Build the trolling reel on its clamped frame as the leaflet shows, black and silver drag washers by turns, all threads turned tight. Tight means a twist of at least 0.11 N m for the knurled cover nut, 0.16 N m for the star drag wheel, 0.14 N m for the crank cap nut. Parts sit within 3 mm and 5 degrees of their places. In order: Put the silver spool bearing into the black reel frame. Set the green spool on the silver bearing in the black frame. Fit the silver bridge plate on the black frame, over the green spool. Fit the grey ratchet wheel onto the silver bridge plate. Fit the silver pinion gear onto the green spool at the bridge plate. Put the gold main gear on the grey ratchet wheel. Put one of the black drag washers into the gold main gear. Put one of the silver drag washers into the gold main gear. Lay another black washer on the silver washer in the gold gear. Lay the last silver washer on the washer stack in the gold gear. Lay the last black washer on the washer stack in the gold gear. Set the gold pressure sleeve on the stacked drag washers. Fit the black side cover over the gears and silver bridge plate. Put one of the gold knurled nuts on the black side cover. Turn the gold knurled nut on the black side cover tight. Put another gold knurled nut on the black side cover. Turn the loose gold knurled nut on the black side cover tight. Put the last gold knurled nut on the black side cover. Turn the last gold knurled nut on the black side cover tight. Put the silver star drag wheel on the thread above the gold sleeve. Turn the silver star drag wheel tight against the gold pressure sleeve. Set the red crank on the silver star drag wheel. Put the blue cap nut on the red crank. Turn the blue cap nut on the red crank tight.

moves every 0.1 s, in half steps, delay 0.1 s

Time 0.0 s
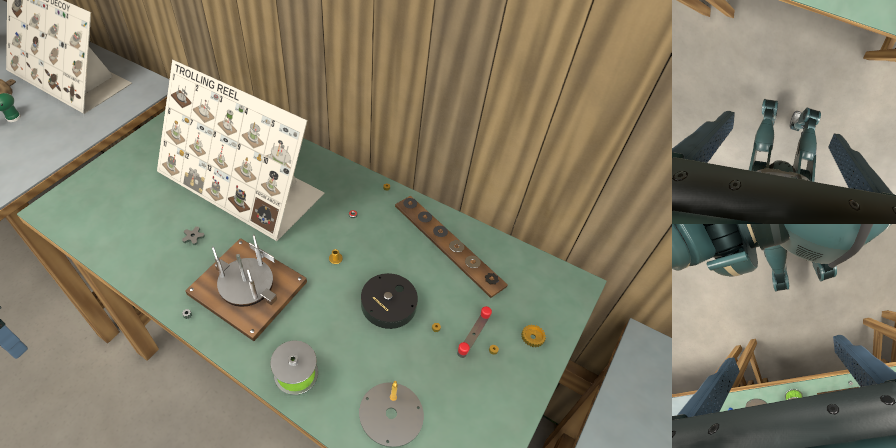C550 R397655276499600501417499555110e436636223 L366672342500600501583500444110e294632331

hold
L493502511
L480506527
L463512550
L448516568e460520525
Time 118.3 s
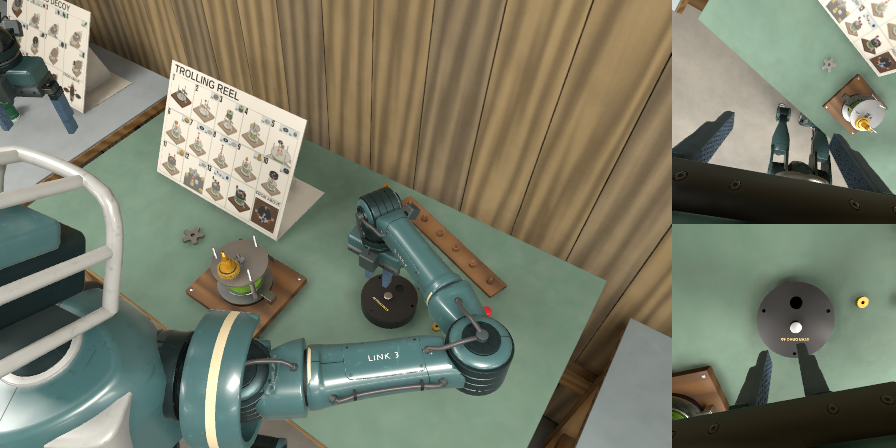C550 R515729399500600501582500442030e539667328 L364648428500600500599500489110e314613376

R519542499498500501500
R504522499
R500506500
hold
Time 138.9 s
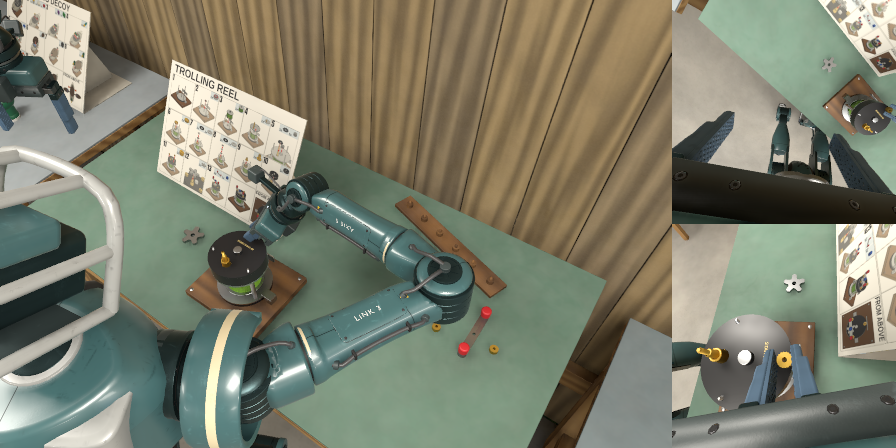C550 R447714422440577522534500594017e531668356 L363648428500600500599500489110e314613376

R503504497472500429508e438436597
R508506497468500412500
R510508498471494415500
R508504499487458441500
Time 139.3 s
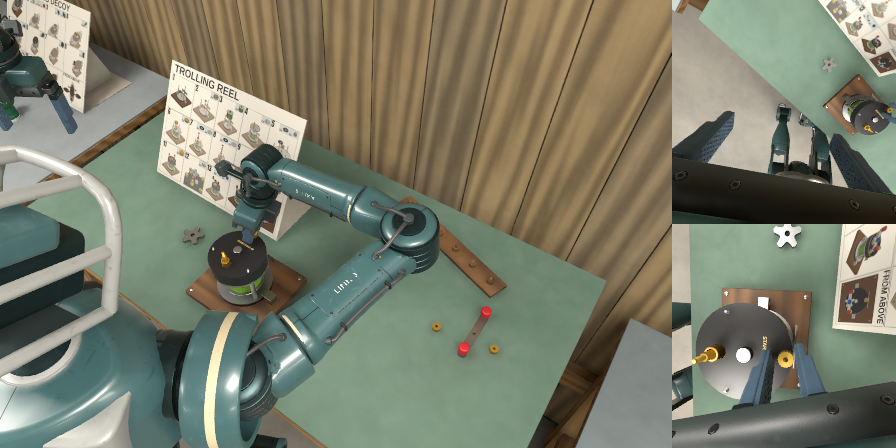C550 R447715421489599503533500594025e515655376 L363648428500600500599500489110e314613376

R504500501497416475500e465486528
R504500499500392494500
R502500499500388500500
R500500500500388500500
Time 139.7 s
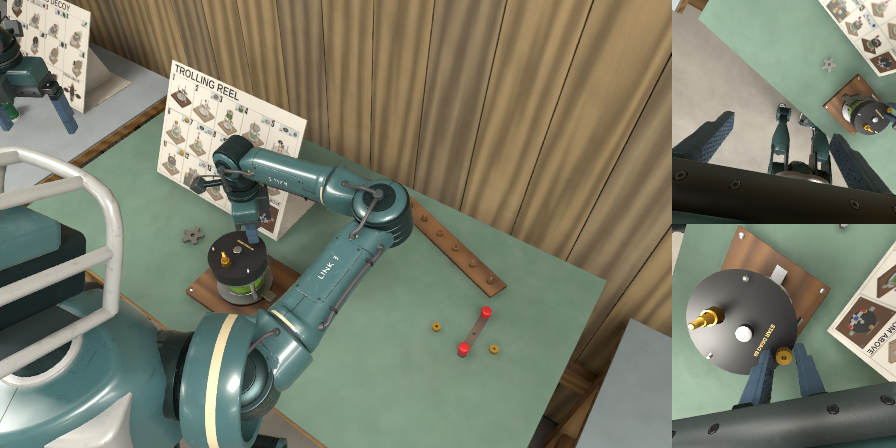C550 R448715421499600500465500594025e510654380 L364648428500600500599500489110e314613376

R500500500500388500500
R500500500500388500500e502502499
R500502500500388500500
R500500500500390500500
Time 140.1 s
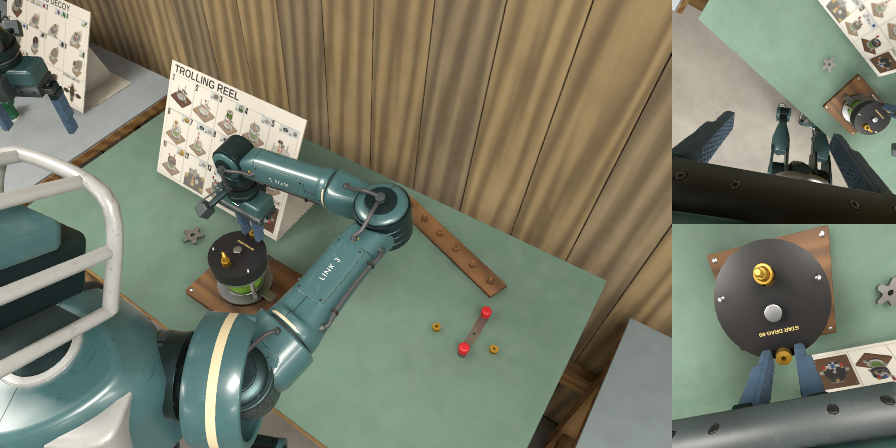C550 R448715421499600500408499539025e511655380 L363648428500600500599500489110e314613376

R500500500500388500500
R500500500502388499500
R500500500502398499500e500502500
R500500500500434500500
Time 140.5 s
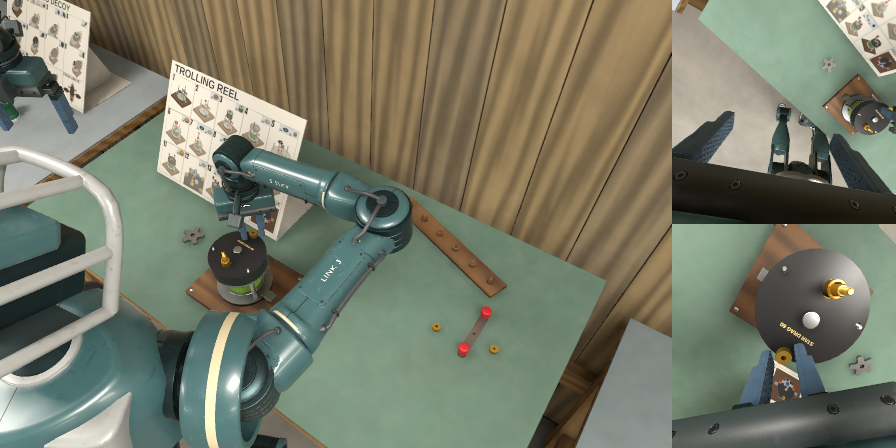C550 R448715421499600501407500462025e511657380 L363648428500600500599500489110e314613376

hold
hold
R500500500500500500500
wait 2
R500500500500548500488
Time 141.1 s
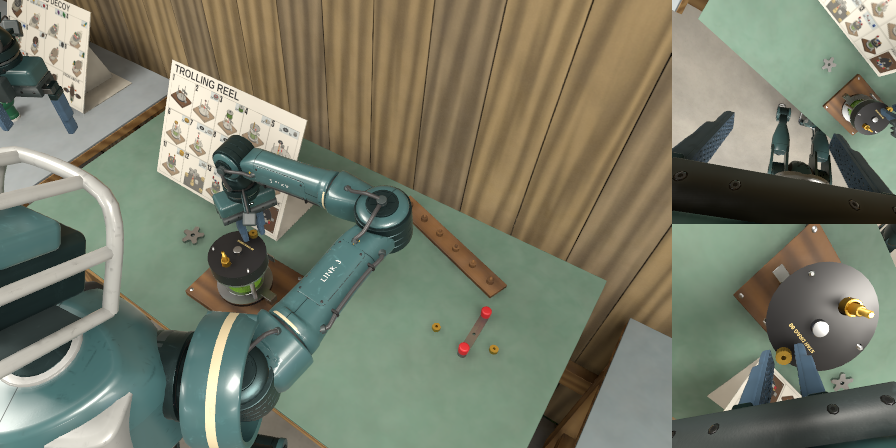C550 R448715421499600500412499452025e511657380 L363648428500600500599500489110e314613376

R500500500499594498500
R500500500499614498500
R500500500500616500493e501488497
R500500500501618502500
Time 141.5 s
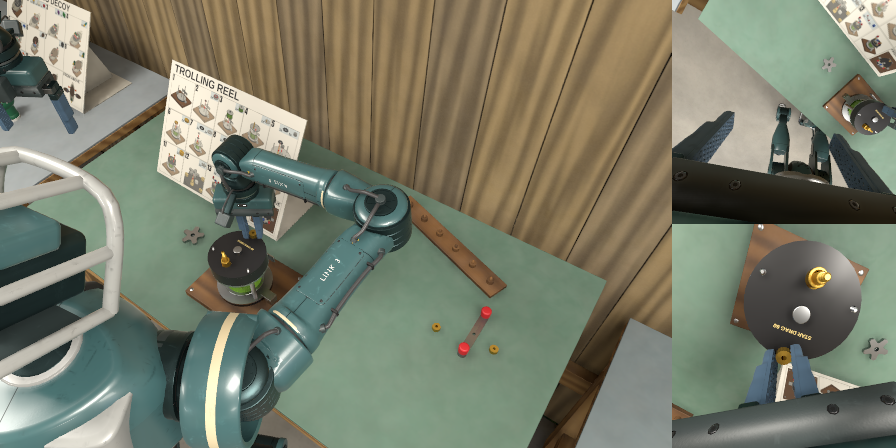C550 R448715421500600500403500525017e510656380 L363648428500600500599500489110e314613376

R500500500500616500500
R500500500500616500500
R500500500500618500500e497488499
R500500500500616500500
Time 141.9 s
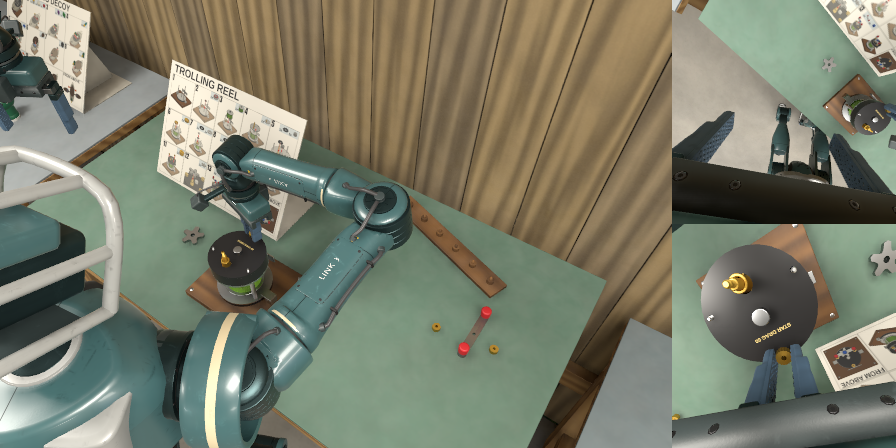C550 R448715421500600500454500589017e510654380 L363648428500600500599500489110e314613376

R500500500502616499500
R500500500502616499500
R500500500500618500500e497486499
R500500500500618500500
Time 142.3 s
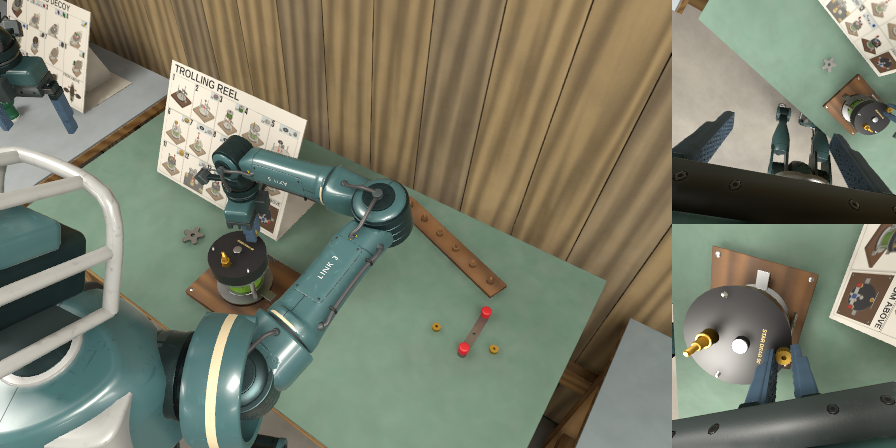C550 R448715421500600500536500593017e510652380 L363648428500600500599500489110e314613376

R500500500500618500500
R500500500500618500500
R500500500502616499500
R500500500502616499500e494484500
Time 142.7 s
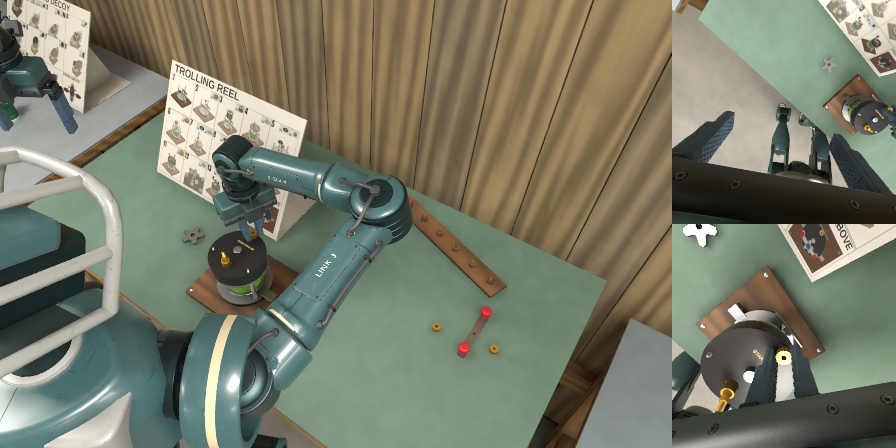C550 R448715421500600500594500534017e510651380 L363648428500600500599500489110e314613376

R500500500500618500500
R500500500500616500500
R500500500500616500500
R500500500500618500500e495482498
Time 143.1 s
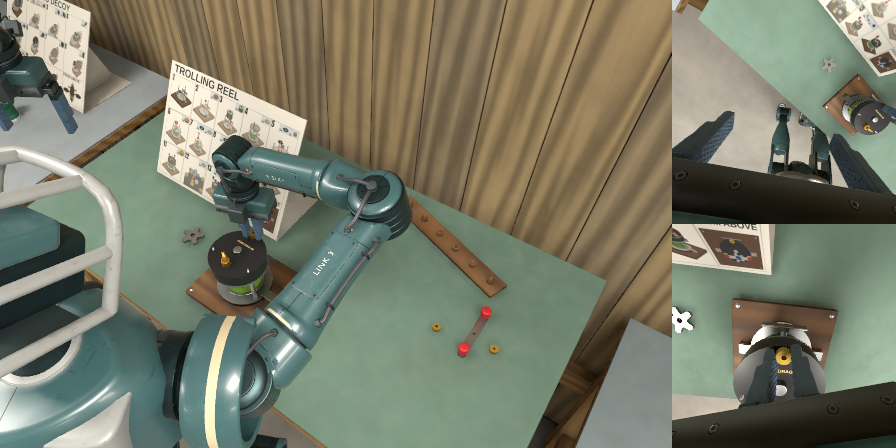C550 R448715421500600500588500452017e509648379 L363648428500600500599500489110e314613376

R500500500500618500500
R500502500500616500500
R500502500500618500500
R500502500500616500500
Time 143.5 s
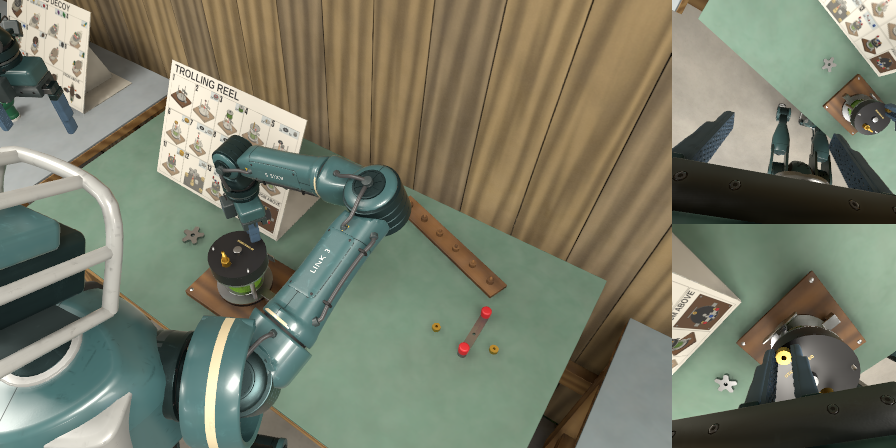C550 R448715421500600500521500402017e508645379 L363648428500600500599500489110e314613376

R500502500500608500500e493482498
R502502499500570500500
R502502499500528500500
hold
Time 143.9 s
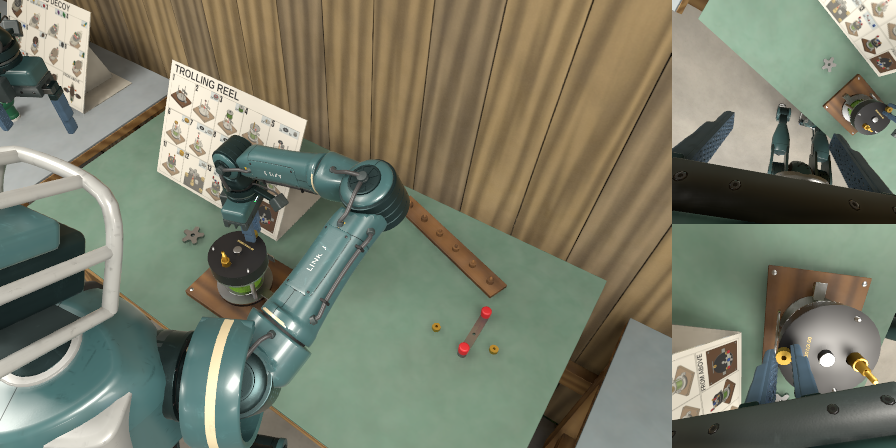C550 R448715421499600500470500405017e507642379 L363648428500600500599500489110e314613376

hold
R500502500500452500510
R500502500500406500508
R500500500500384500500
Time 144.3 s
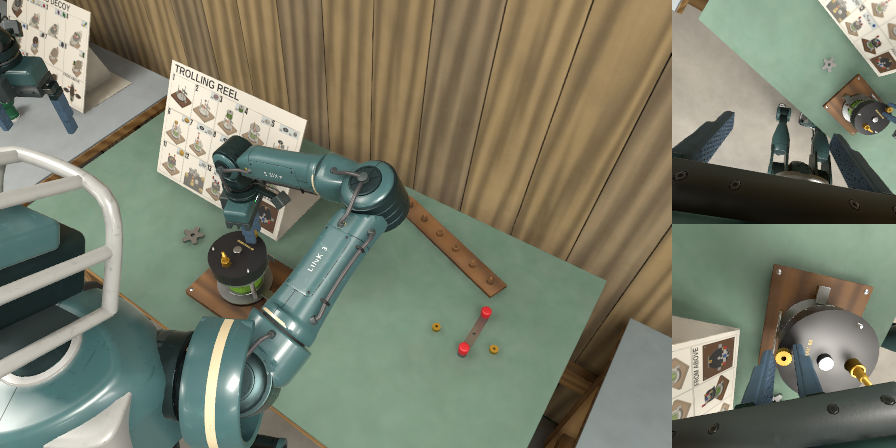C550 R448716421499600500502500400026e508644379 L363648428500600500599500489110e314613376

R500498500500384500500
R500498500500382500500e503510501
R500500500500384500500
R500500500500384500500
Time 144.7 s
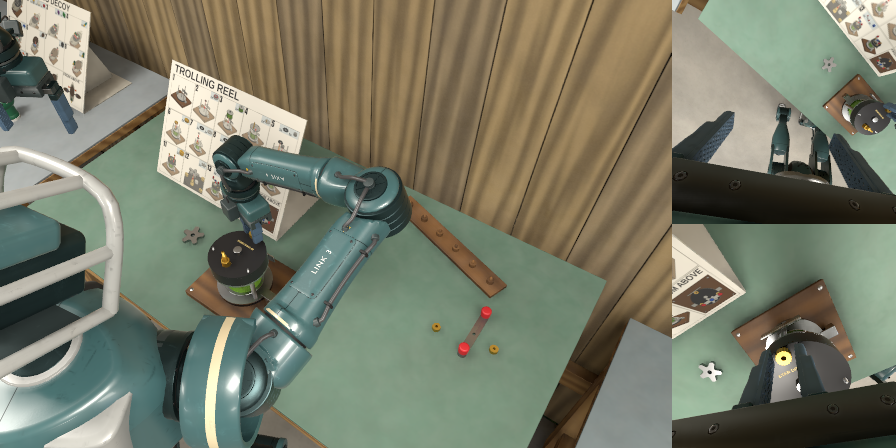C550 R448715421500600500576500435025e508647379 L363648428500600500599500489110e314613376

R500500500500384500500
R500500500500384500500
R500500500500384500500e503508501
R500500500500384500500
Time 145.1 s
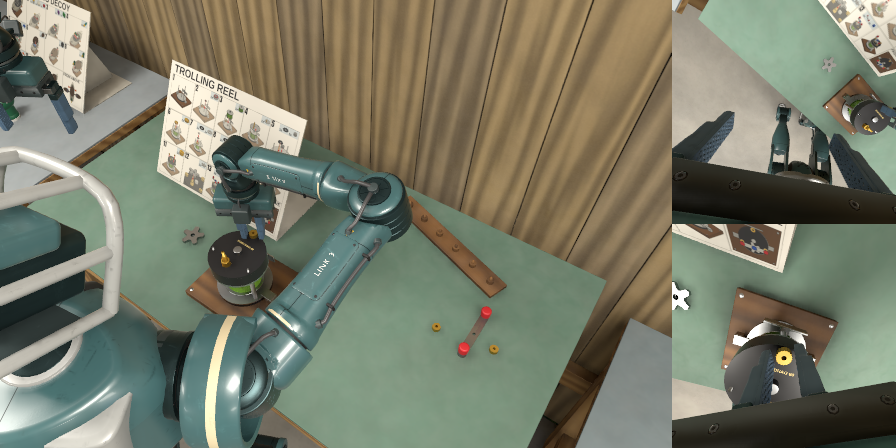C550 R448715421500600500599500514025e509650380 L363648428500600500599500489110e314613376

R500500500500384500500
R500502500500384500500
R500500500500384500500e502506499
R500500500500386500500
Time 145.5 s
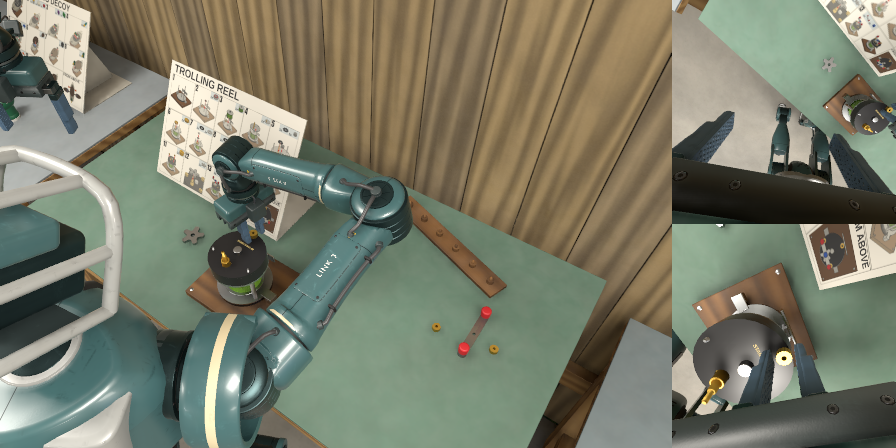C550 R448716421500600500555500583025e510652380 L363648428500600500599500489110e314613376

R498500501500384500500
R500500500500382500500
R500500500500384500500
R500500500500384500500e499506503
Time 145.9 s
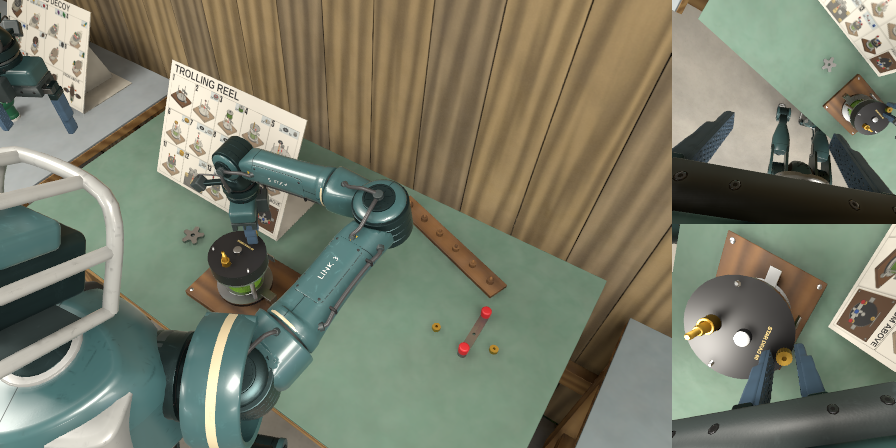C550 R448715421500600501474499597025e510655380 L363648428500600500599500489110e314613376

R500500500497386499500
R500500500500384500500
R500500500500382500500
R500500500500382500500e500502500
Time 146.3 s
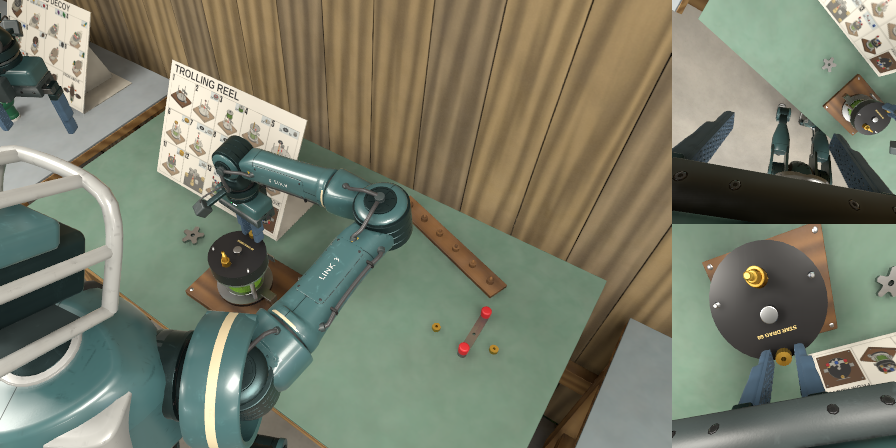C550 R448715421500600501411499545025e511656380 L363648428500600500599500489110e314613376

R500500500500386500500
R500500500500386500500
R500500500499392498500
R500500500499430498500
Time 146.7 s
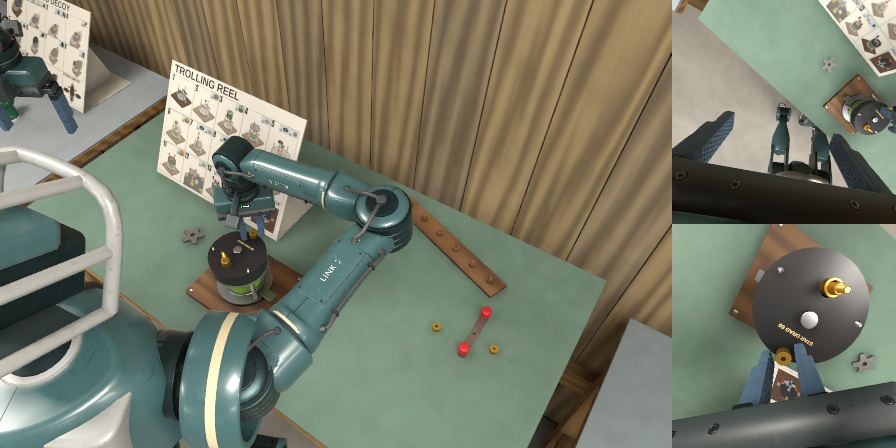C550 R448715421500600500406500466025e511657380 L363648428500600500599500489110e314613376

R500500500500472500500
hold
hold
R500500500500548500488
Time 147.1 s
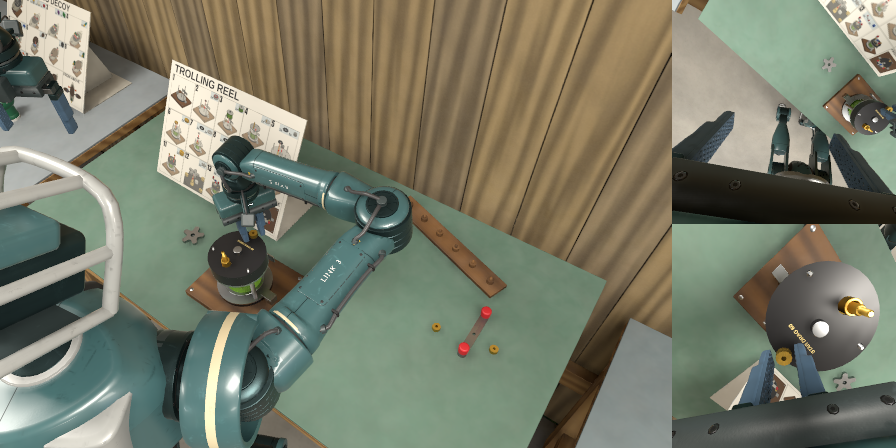C550 R448715421500600500411500454025e511658380 L363648428500600500599500489110e314613376

R500500500500594500500e496492501
R498500501500616500500
R498500501500618500493
R500500500500618500500e499488498
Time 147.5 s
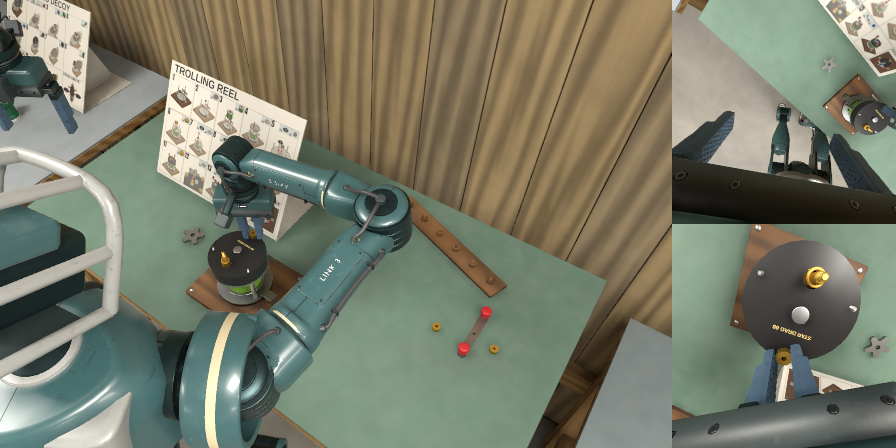C550 R448715421500600500404500527017e510657380 L364648428500600500599500489110e314613376

R500500500500616500500
R500500500500618500500
R500500500500618500500
R500500500500616500500e499488498
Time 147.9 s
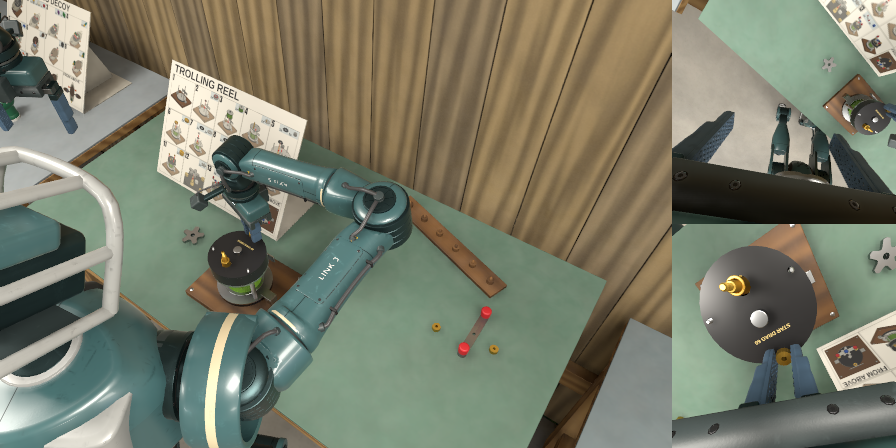C550 R448716421500600500457500590017e510655380 L363648428500600500599500489110e314613376

R500500500502616499500
R500500500502616499500
R500500500500616500500
R500500500500616500500e497486499
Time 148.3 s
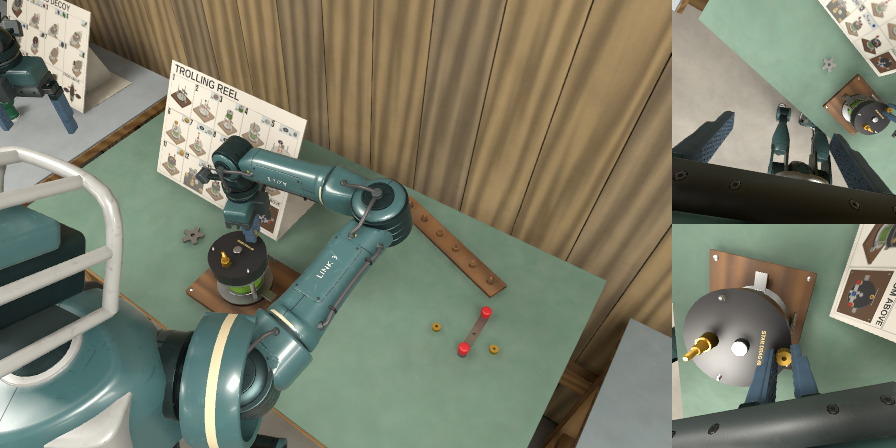C550 R448716421500600500539500592017e510653380 L363648428500600500599500489110e314613376

R500500500500618500500
R500500500500618500500
R500500500500616500500
R500500500500616500500e496488499
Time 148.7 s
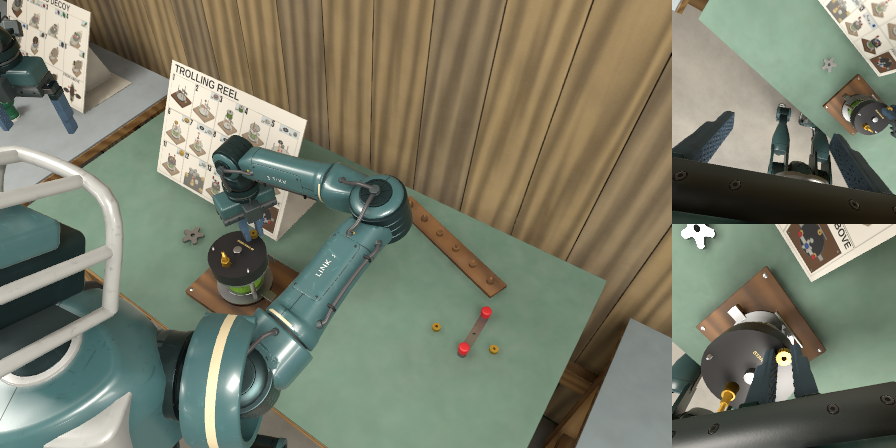C550 R448716421500600500595500531017e509651380 L363648428500600500599500489110e314613376

R500500500502616499500
R500500500502618499500
R500500500500616500500e494486500
R500500500500616500500
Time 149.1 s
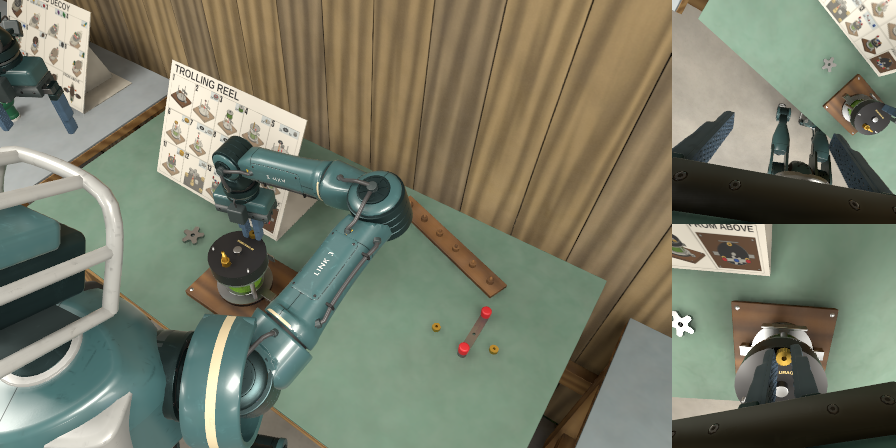C550 R448716421500600500586500450017e509648379 L363648428500600500599500489110e314613376

R500500500500618500500
R500502500500618500500
R500502500500618500500e493482498
R500502500500616500500
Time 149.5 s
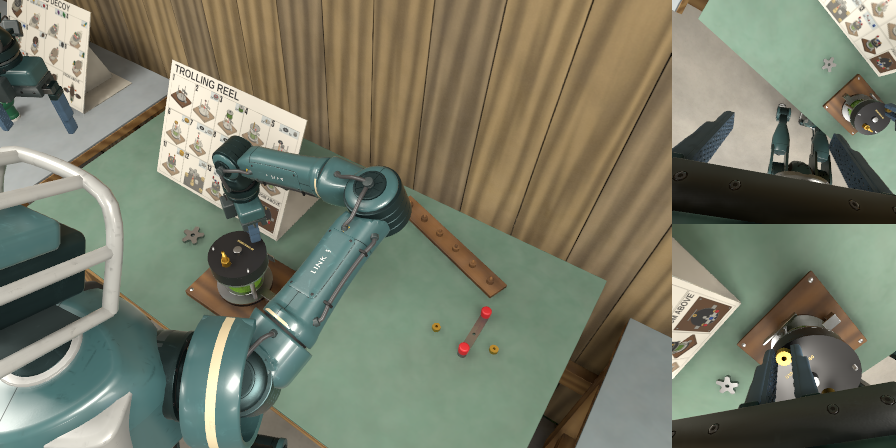C550 R448716421500600500519500402017e508645379 L363648428500600500599500489110e314613376

R500502500500608500500
R500502500500570500500
hold
hold
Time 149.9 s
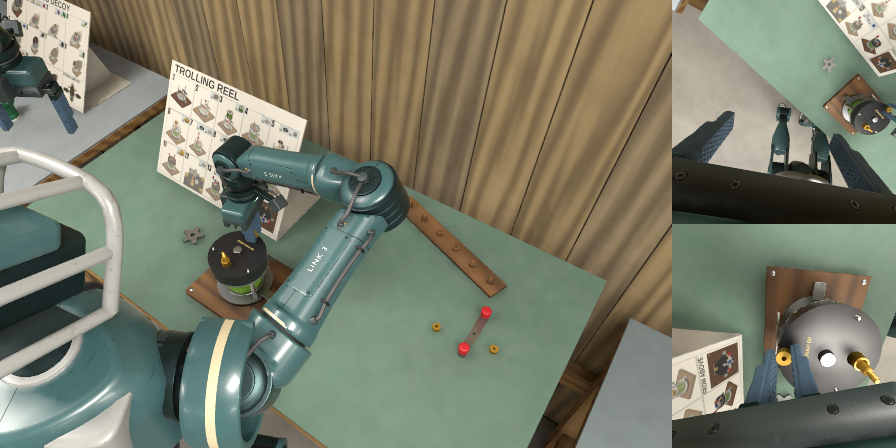C550 R448716421500600500468500405017e507643379 L363648428500600500599500489110e314613376

R500502500500500500500
hold
R500502500500492500510
R500502500500452500508
R500500500500410500500
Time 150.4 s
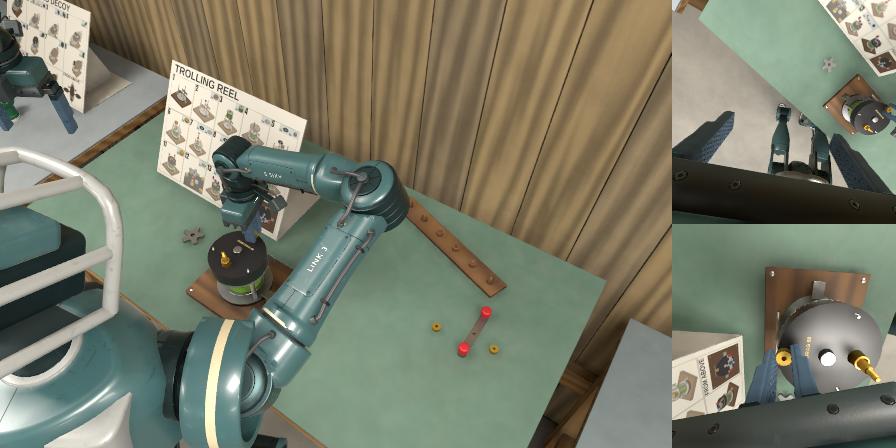C550 R448716421500600500473500404024e507644379 L363648428500600500599500489110e314613376

R500498500500388500500e504510501
R500500500500384500500
R500500500500384500500
R500500500500386500500
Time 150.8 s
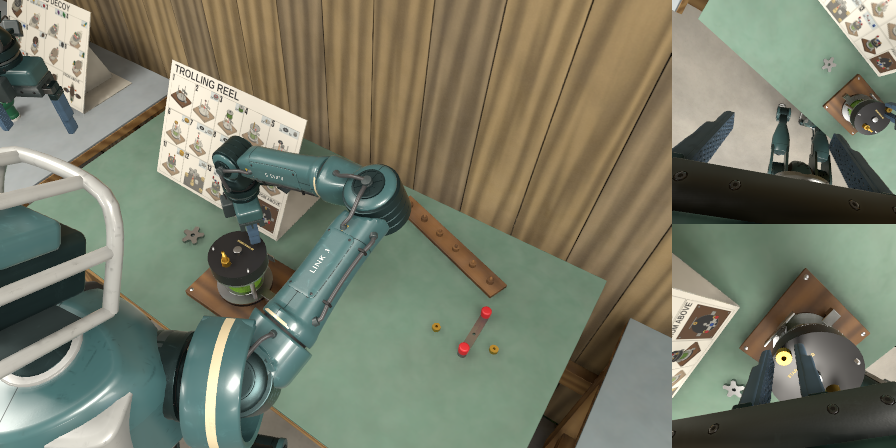C550 R448716421500600500550500413025e508646379 L363648428500600500599500489110e314613376

R500500500500382500500
R500502500500384500500e503508501
R500500500500384500500
R500500500500386500500
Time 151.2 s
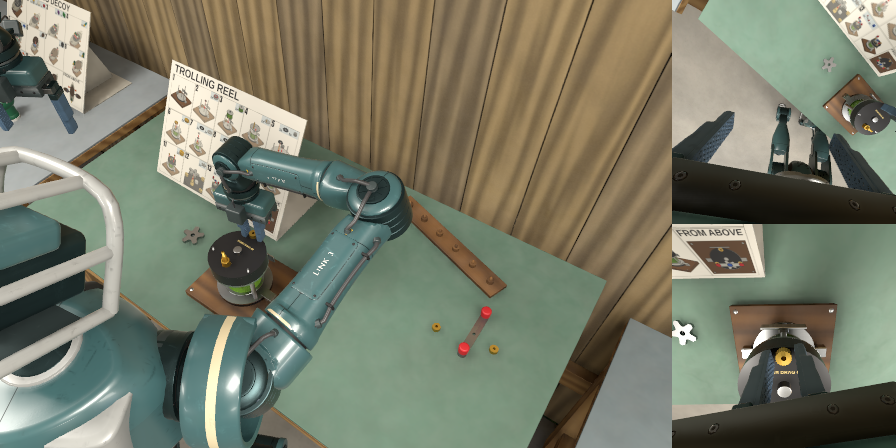C550 R448716421500600500598500480025e509649380 L363648428500600500599500489110e314613376

R500500500500384500500
R500500500500384500500
R500500500500384500500e501508502
R500500500500384500500
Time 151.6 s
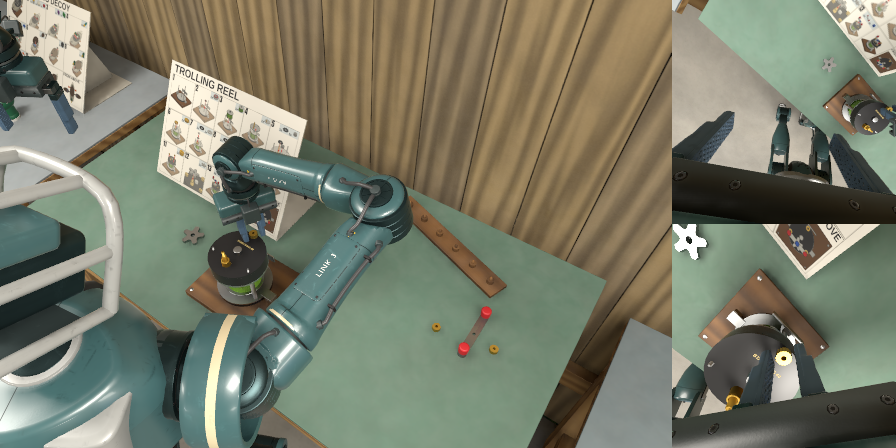C550 R448716421500600500580500560025e510652380 L363648428500600500599500489110e314613376

R500500500500384500500
R500500500500384500500
R500500500500386500500
R498500501500384500500e500502500
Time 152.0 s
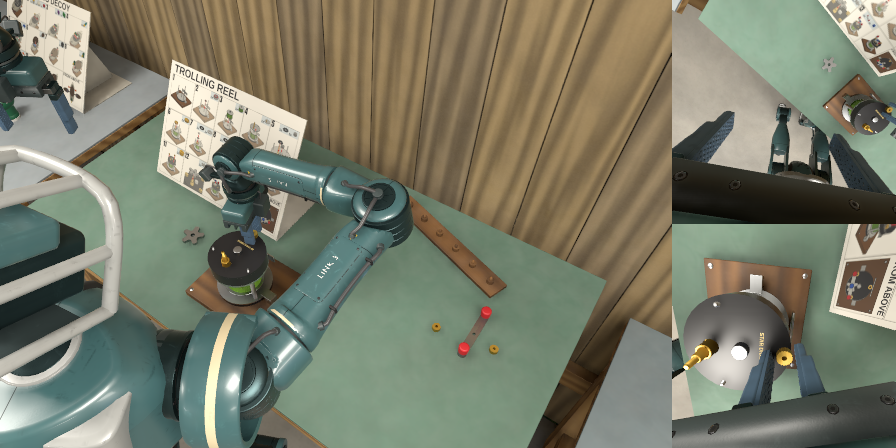C550 R448716421499600501509499600025e510654380 L363648428500600500599500489110e314613376

R500500500499384498500
R500500500499384498500
R500500500500386500500
R500500500498386501500
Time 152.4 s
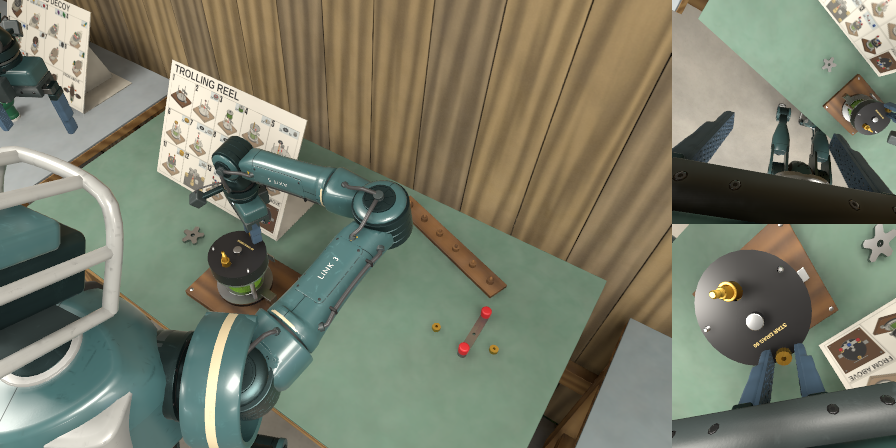C550 R448716421500600500432500573025e510656380 L363648428500600500599500489110e314613376

R500500500500382500500e502504499
R500502500500384500500
R500500500500386500500
R500500500500394500500
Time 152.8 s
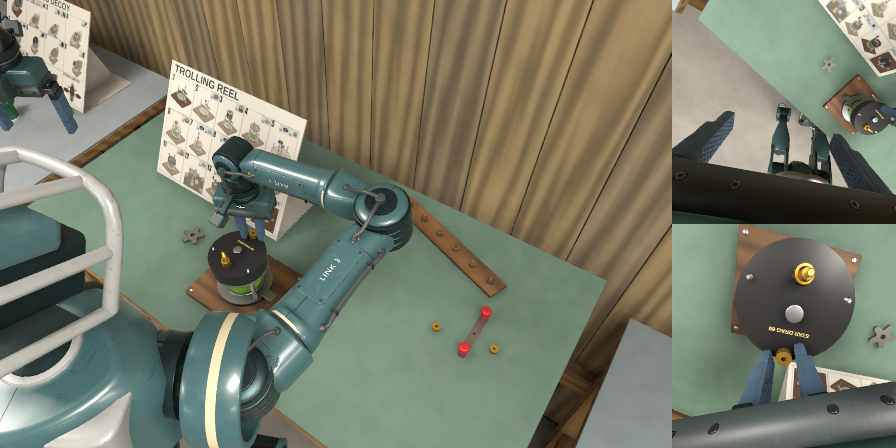C550 R448716421499600500400499497025e511657380 L363648428500600500599500489110e314613376

R500500500500432500500
R500500500500472500500
hold
hold
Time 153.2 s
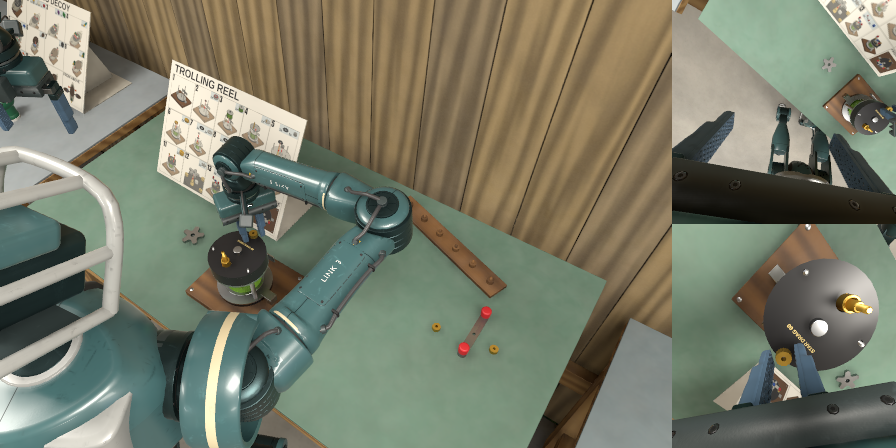C550 R448716421499600500410500457025e511658380 L363648428500600500599500489110e314613376

R500500500500548500488
R500500500500594500500e496490501
R500498500500612500500
R500498500500614500500
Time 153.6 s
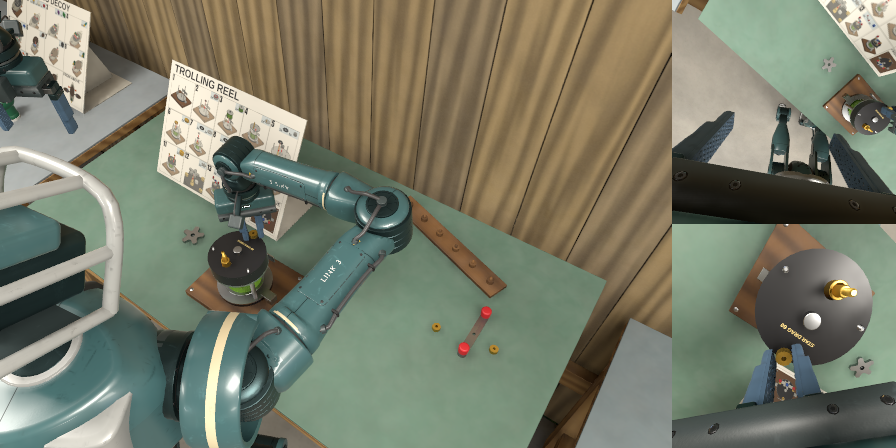C550 R448716421500600500400500499017e511657380 L364648428500600500599500489110e314613376

R500498500500616500493e499488498
R500498500500616500500
R500498500502614499504
R500498500502616499500
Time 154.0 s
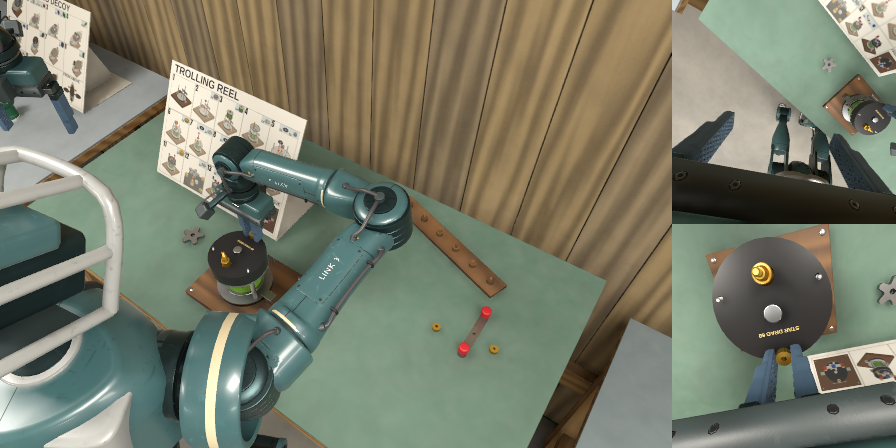C550 R448716421500600500432500574017e510655380 L363648428500600500599500489110e314613376

R500498500500614500500e499488498
R500500500500614500500
R500500500500614500500
R500500500502616499500
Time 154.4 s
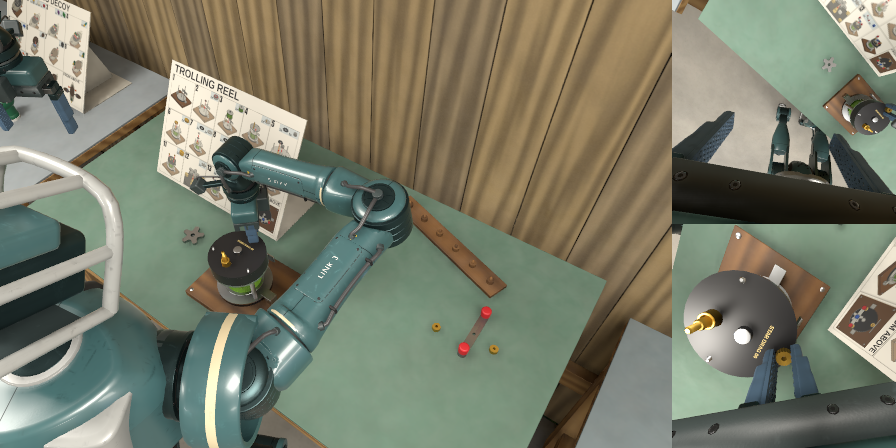C550 R448716421500600500509500600017e510653380 L363648428500600500599500489110e314613376

R500500500502616499500e497486499
R500500500502616499500
R500500500501614502500
R500500500501614502500
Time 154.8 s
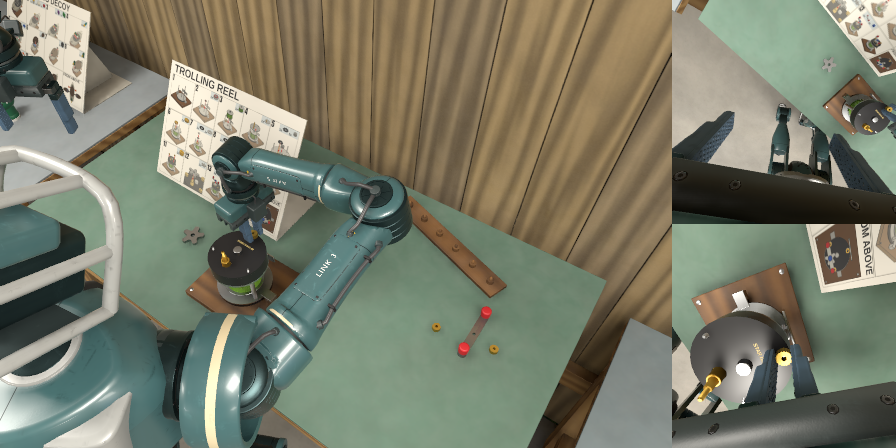C550 R448716421500600500580500559017e510651380 L363648428500600500599500489110e314613376

R500500500500614500500e496488499
R500500500500614500500
R500500500500616500500
R500500500500616500500e496486499
